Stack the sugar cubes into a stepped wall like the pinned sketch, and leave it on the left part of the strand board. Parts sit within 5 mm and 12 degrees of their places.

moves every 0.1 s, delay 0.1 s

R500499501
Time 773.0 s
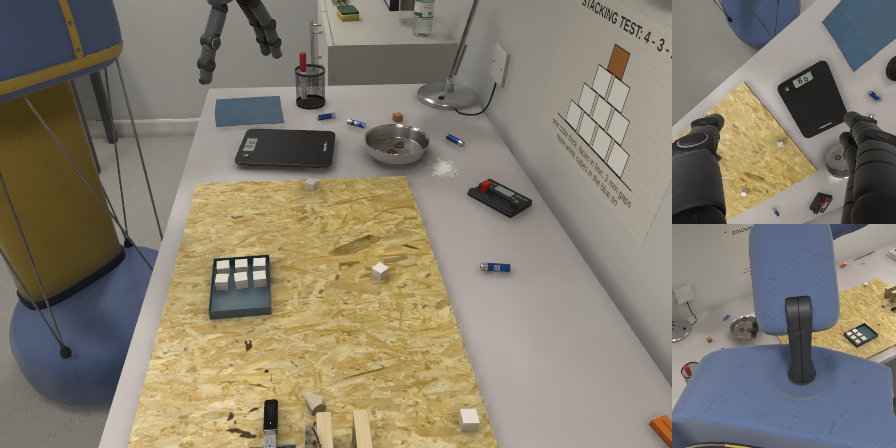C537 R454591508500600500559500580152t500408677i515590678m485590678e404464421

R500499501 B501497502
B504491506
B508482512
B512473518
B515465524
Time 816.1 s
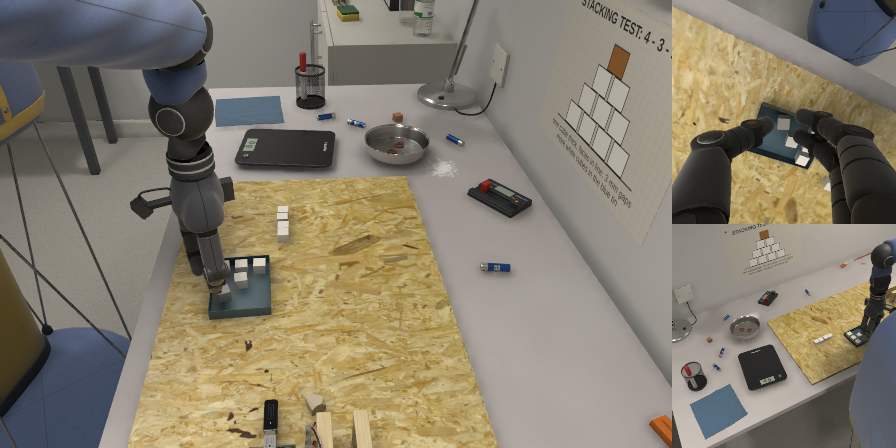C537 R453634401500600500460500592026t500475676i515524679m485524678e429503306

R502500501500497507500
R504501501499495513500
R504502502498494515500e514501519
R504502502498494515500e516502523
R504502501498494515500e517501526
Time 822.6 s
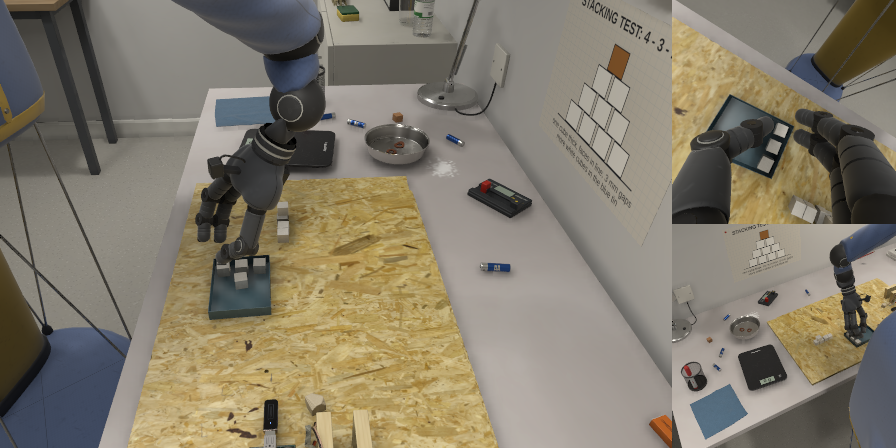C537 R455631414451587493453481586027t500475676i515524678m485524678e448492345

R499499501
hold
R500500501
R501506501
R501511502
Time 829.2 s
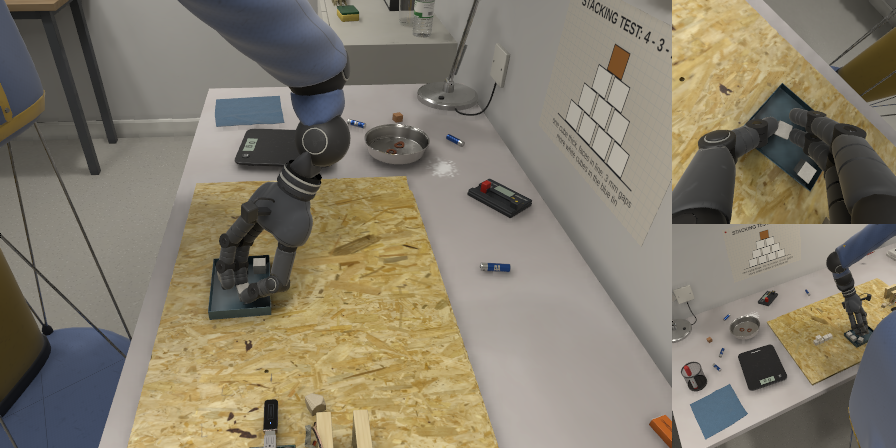C537 R465641402453586481435481573014t500481677i515516678m485518679e452494355

Rt500504498
R499497500t500505499i500498500m500493498
R499488500
R500479503500498500500i500499500e497485505
R502470511500488500500e498472525
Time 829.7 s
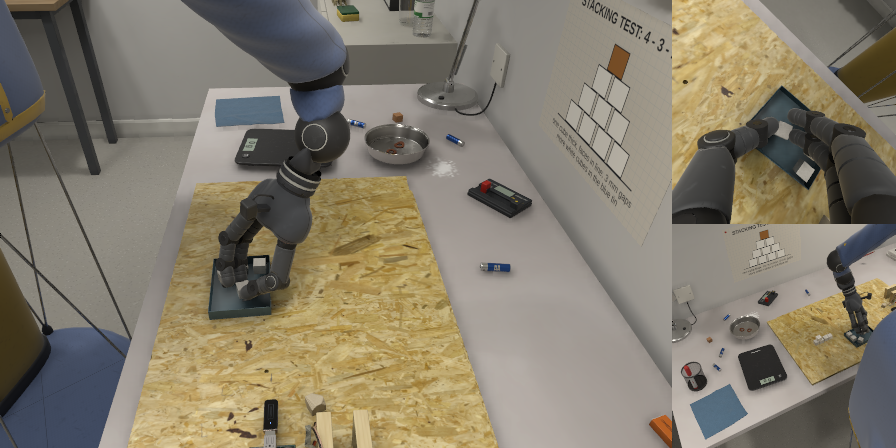C537 R465638402453586481435481573011t500482676i515514677m485517679e451492354

R503468521500478500500
R506475534500472500500
R508486541500470500500
R509494544499470500500e501486573
R509498544500470500500
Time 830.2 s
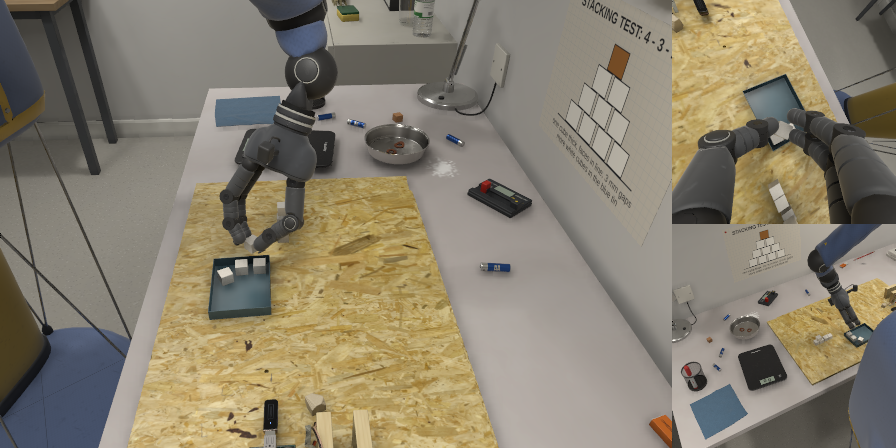C537 R469627417467587463409481536011t500482676i515513677m485517679e451478378

R509498544500470500500e499500556
R508498544500469499500e499505547
R508499544500470499500
R508500542500471499500
R506499534501477499500e496502528
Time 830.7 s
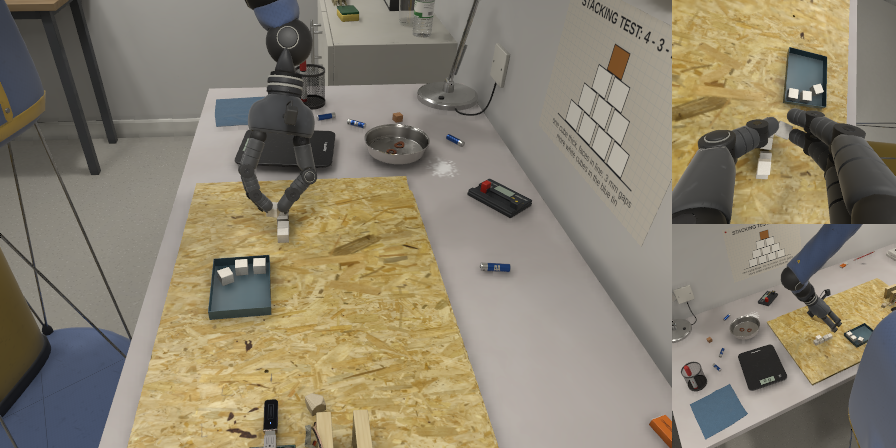C537 R476626440492586450404481481011t500482676i515513677m485517679e450475410

R504498524501484500500e502509508
R502499511501491500500e504509500
Re502505499
R499499500500500499500
hold
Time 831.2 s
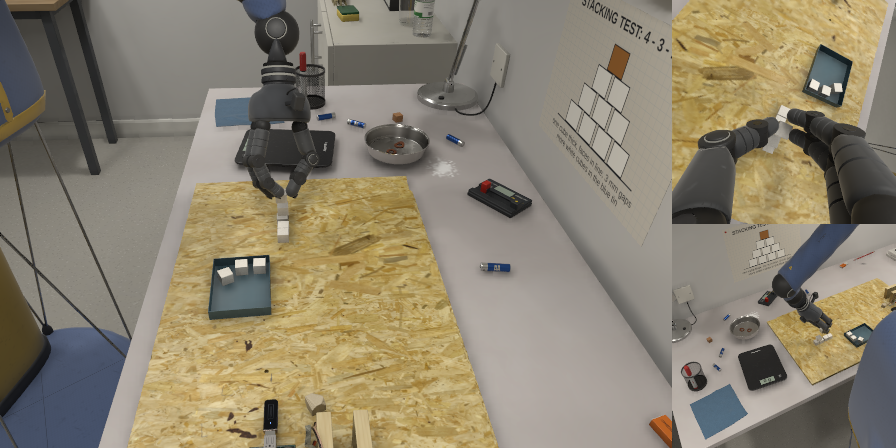C537 R478627449503587450410481461011t500482676i515513677m485517679e450477418

R499500499
R500508496
R501516495
R501519498
R499518502
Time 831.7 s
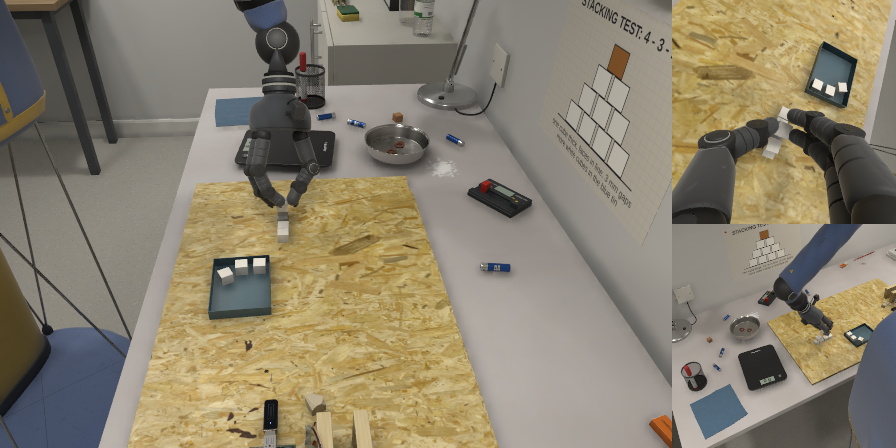C537 R478631447503586450410481461011t500482676i515513677m485517679e451480417

R498513502
R499507501t500503499m500494498
R499504501t500501500m500498500
Rt500499500i500501500m500501500
Rt500498500i500503500m500502500
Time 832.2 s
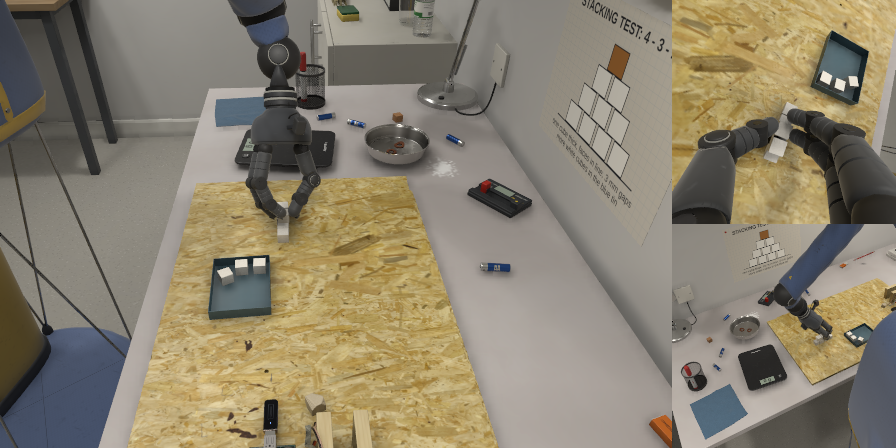C537 R478637448503586450410481462012t500481677i515513677m485518679e452485419

Rt500497500i500504500m500503500
Rt500496500i500505500m500504500
R499499500t500495500i500507501m500505500
Rt500497500i500506501
Rm500502499
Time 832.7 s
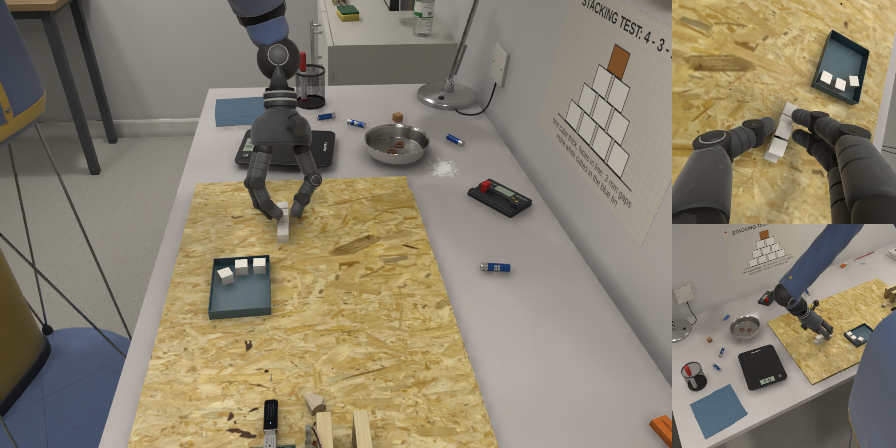C537 R478637448503586450410481461023t500476677i515520677m485523679e452486419

Ri500503501
R499499499
hold
hold
hold
R499489500500501500500
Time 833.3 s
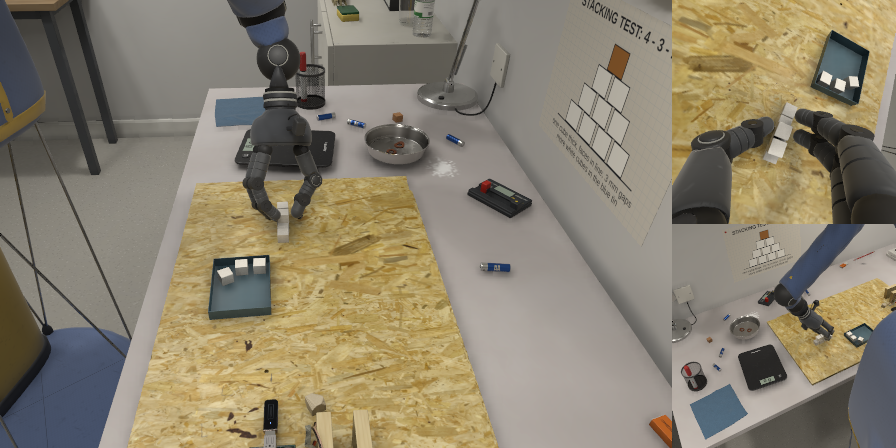C537 R478637448503587450410481461026t500475677i515524678m485524678e452485418

R498480498500504500500
R493481488500513500500
R488486476500524500500
R485493470500529500500e508506460
R484497468499529500500
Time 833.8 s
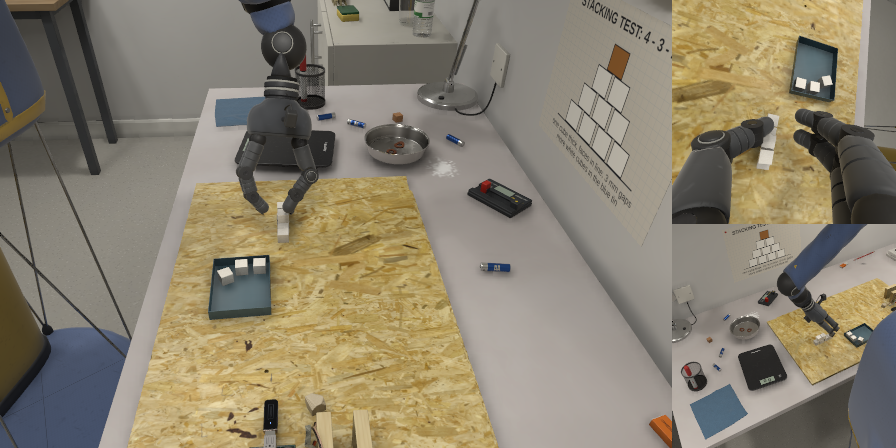C537 R474630441491587451403482485026t500475677i515524678m485524678e453482409

R484499467499529501500e504504460
R483500467500530501500e501500458
R483499468499530500500e500503450
R483500468499529501500e500511440
R483500467500529501500e498516434
